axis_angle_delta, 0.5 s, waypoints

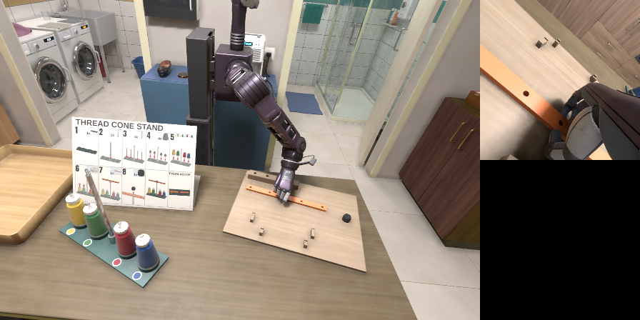R 286 -516 857, 0 0 -100, -26 -97 0, 11, tips 14 22 90, 15 55 91, 5 37 60, -8 34 53, -17 32 48. Base. Camera 108 -1162 1516, 0 79 -61, 100 5 7

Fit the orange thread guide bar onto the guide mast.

position: 0.0 0.0 2.4; gripper: 0.0; thumb: 0.1 0.6 -0.2; index: 0.1 -0.7 -0.2; middle: 0.0 0.0 -0.4; ring: 0.0 0.0 -0.3; little: 0.0 0.1 -0.3
